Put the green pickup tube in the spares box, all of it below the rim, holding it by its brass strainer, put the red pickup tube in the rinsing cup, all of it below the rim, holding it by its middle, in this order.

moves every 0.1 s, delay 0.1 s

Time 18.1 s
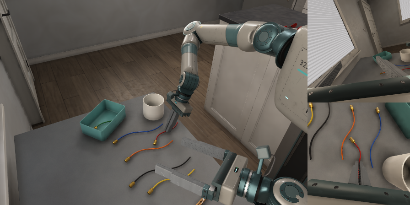C539 R517701443469593483452500588003e554620536 L511621345416511553554524581128e618611241

R478461472498496503500
R476454469498495503500
R477448472498492504500
R480445477497490504500
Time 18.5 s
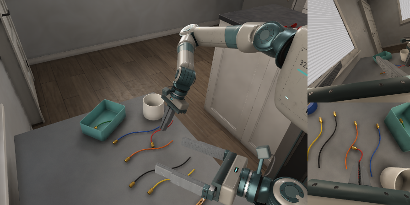C539 R509688434467592480448500585003e547622530 L511621345416511553554524581128e618611241

R486443487496489506500
R491444498494489507500
R495450511492489509500
R496457520490490510500
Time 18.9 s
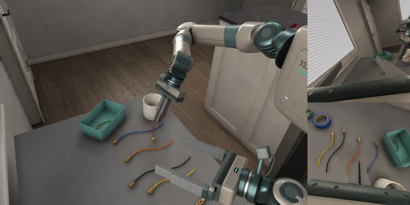C539 R503668430463588471437500578003e548611534 L511621345416511553554524581128e618611241

R497466528487491511500
R497473532485493513500
R497479535484494514500e559413528
R498484536483494515500e555432518
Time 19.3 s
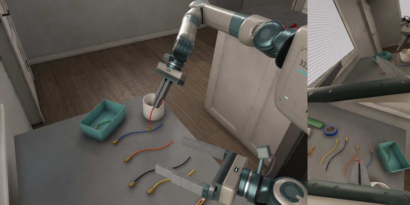C539 R502657440456577454430502571003e567582547 L511620346416511553554524581128e618611241

R499488534484494514500
R500491532486495512500
R502493529487495511500
R502495527488496510500 L501499500
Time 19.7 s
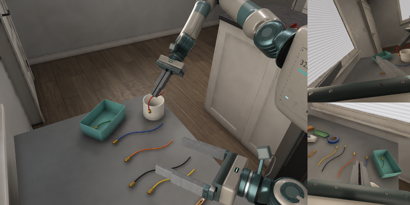C539 R501653451448559438425502566003e583571552 L511621345416511553554524581128e618611241

R502496525488496510500
R501497526488496510500e525519507
R501497529486495512500e517512505
R500497533485495513500e507508502
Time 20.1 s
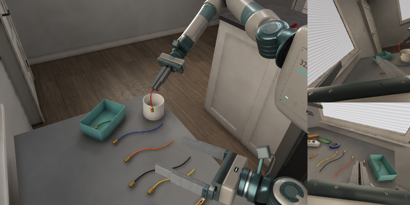C539 R501652461445542428421502561003e594577555 L511620346416511553554524581128e618610241

R499496532485496513500
R500497528487497511500
R501497520490498509500
R502498513494498506500
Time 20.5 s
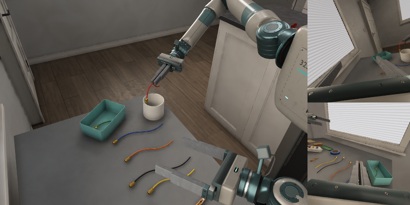C539 R500651472445521419418501557003e594580555 L511621345416511553554524581128e618610241

R502498506
hold
hold
hold
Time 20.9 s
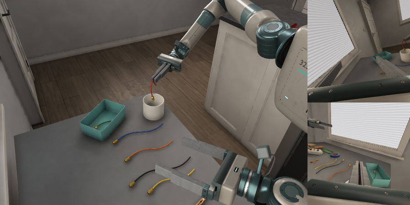C539 R501651474445516418417500556003e593581555 L511620345416511553554524581128e618610241

hold
hold
R501499499
hold
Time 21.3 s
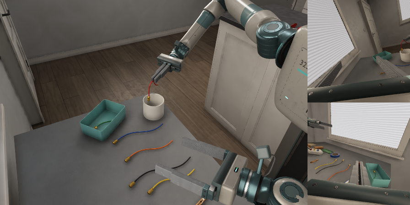C539 R501651474445516418417500556003e593581555 L511621345416511553554524581128e618610241

hold
hold
hold
hold
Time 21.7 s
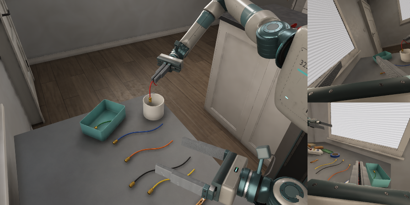C539 R500651474445516418417500556003e593581555 L511621345416511553554524581128e618610241

hold
hold
hold
hold
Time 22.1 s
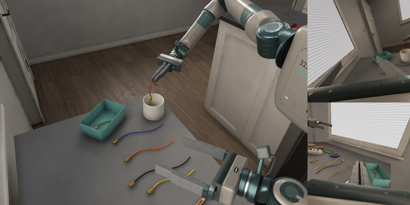C539 R500651474445516418417500556003e593581555 L511621345416511553554524581128e618610241

hold
hold
hold
hold
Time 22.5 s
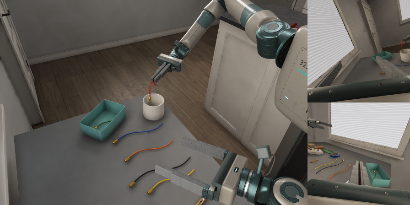C539 R500651474445516418417500556003e593581555 L511621345416511553554524581128e618610241

hold
hold
hold
hold
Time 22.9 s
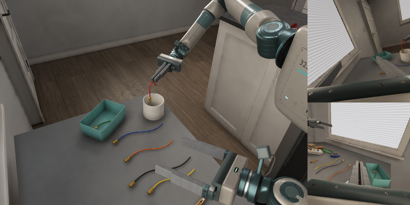C539 R500651474445516418417500556003e593581555 L511621345416511553554524581128e618610241

hold
hold
hold
hold
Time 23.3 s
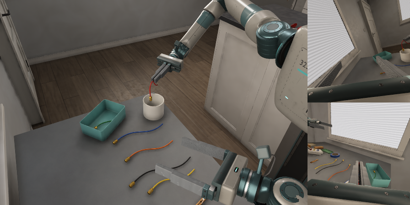C539 R500651474445516418417500556003e593581555 L511621345416511553554524581128e618610241

hold
hold
hold
hold
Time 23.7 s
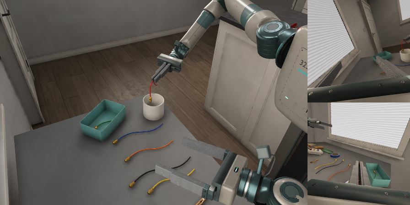C539 R500651474445516418417500556003e593581555 L511621345416511553554524581128e618610241

hold
hold
hold
hold
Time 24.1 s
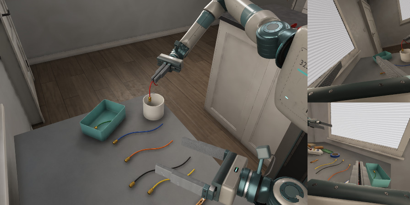C539 R500651474445516418417500556003e593581555 L511621345416511553554524581128e618610241

hold
hold
hold
hold
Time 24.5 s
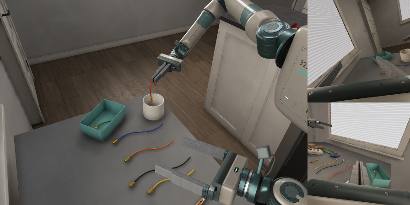C539 R500651474445516418417500556003e593581555 L511621345416511553554524581128e618610241

hold
hold
hold
hold
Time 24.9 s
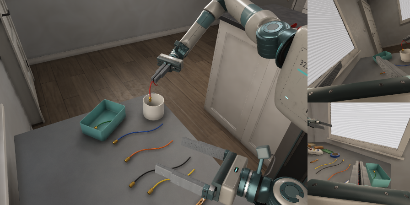C539 R500651474445516418417500556003e593581555 L511621345416511553554524581128e618610241

hold
hold
hold
hold
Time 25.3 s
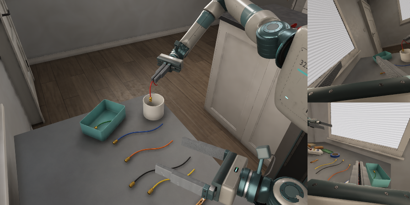C539 R500651474445516418417500556003e593581555 L511621345416511553554524581128e618610241

hold
hold
hold
hold
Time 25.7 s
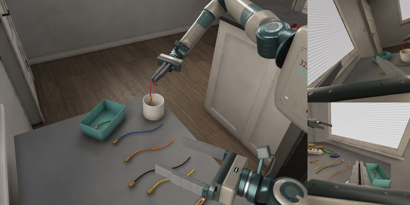C539 R500651474445516418417500556003e593581555 L511621345416511553554524581128e618610241

hold
hold
hold
hold
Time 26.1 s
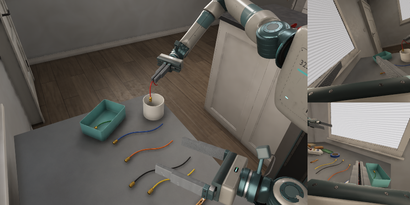C539 R500651474445516418417500556003e593581555 L511621345416511553554524581128e618610241

hold
hold
hold
hold
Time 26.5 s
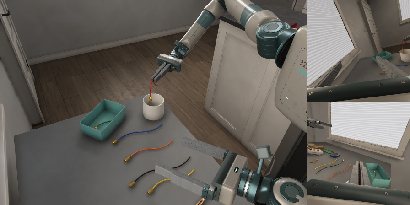C539 R500651474445516418417500556003e593581555 L511621345416511553554524581128e618610241

hold
hold
hold
hold
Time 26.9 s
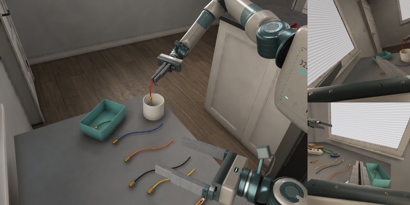C539 R500651474445516418417500556003e593581555 L511621345416511553554524581128e618610241

R500513496
R499527492
R498538490499500500500
R498540492
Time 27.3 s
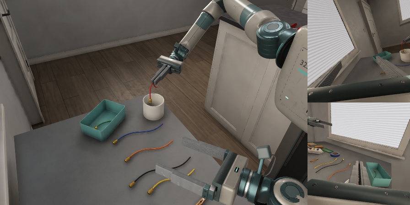C539 R500657473445516418417500555003e587585554 L511620345416511553554524581128e618610241

R500539494502501499500
R503538495506501497500
R505534495510500493500
R506532495514500490500
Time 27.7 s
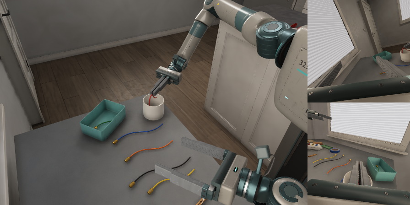C539 R500671471445519419417500556003e579589552 L511621345416511553554524581128e618610241

R505526496517502488500e507497503
R503522499519504488500
R501519502519505487500
R499518503518505487500
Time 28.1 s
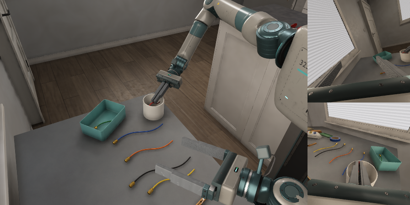C539 R501681470447542426419500558003e581587553 L511620345416511553554524581128e618610241

R498516503515507488500
R497512503512510489500
R497510503510512490500e508515502 Le499499500
R497508503509513491500e508518501
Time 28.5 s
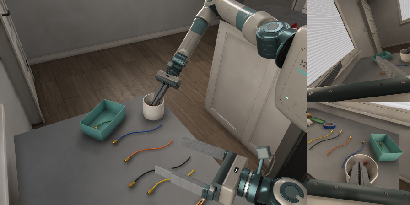C539 R500686471449562440425501566003e583589553 L511621345416511553554524581128e618610241

R495508504509514491500e502518500
R494509504509515490500
R494509505509516489500
R494509505510518489500
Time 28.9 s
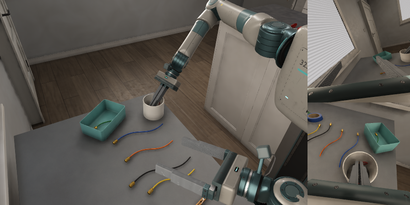C539 R498690472448573456437502578003e581594553 L511620345416511553554524581128e618610241

R495508505509517490500
R497505504507512493500
R499502502
hold
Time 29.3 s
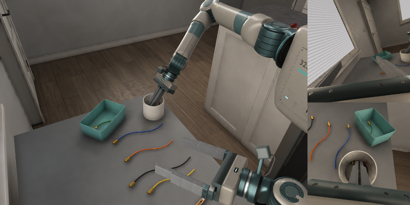C539 R496693474450583473452500588003e574595550 L511621345416511553554524581128e618610241

hold
hold
hold
R501499499500500500530
